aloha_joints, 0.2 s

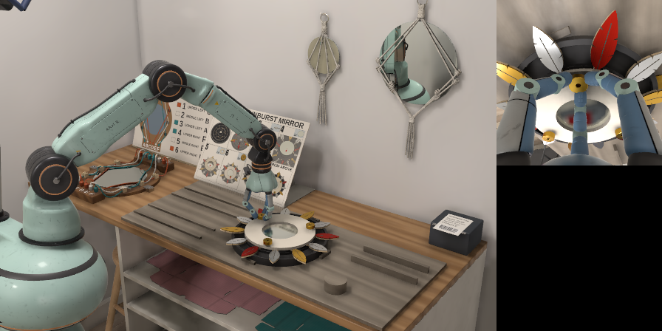R joints 25 44 80 5 48 23, 514 -254 66, 0 0 -100, 64 -77 0, 20, tips 0 -19 146, 16 8 146, -14 10 146. Torso joints 259. Base. Camera -850 -1347 950, 71 59 -38, 64 -77 -2
[0.438, 0.775, 1.399, 0.081, 0.833, 0.393, 0.14, 0.000, -0.019, 0.146, 0.016, 0.008, 0.146, -0.014, 0.010, 0.146, 0.259, 0.000, 0.000, 0.000]

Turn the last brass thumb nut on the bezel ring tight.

[0.437, 0.773, 1.402, 0.081, 0.831, 0.516, 0.03, 0.000, -0.005, 0.140, -0.002, 0.001, 0.137, -0.002, -0.009, 0.135, 0.259, 0.000, 0.000, 0.000]
